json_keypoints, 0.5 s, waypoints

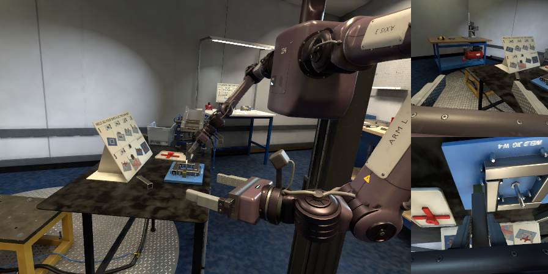R 420 -390 105, 60 -4 -80, 7 100 0, 25. L 366 347 249, 83 -56 -7, -56 -83 -4, 110. Base. Camera 401 795 462, -4 -97 -23, -100 3 7
{"right": {"points": [347.6, -384.8, 200.8, 418.0, -412.1, 104.9, 421.1, -367.3, 104.9]}, "left": {"points": [267.3, 414.2, 257.6, 329.9, 293.4, 246.2, 403.0, 400.8, 251.9]}, "base": [0.0, 0.0, 0.000]}

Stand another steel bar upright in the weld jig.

{"right": {"points": [346.8, -384.2, 188.0, 418.4, -399.3, 92.3, 419.7, -379.3, 92.3]}, "left": {"points": [267.3, 413.9, 257.5, 329.9, 293.2, 246.2, 403.0, 400.5, 252.0]}, "base": [0.1, 0.2, 0.000]}
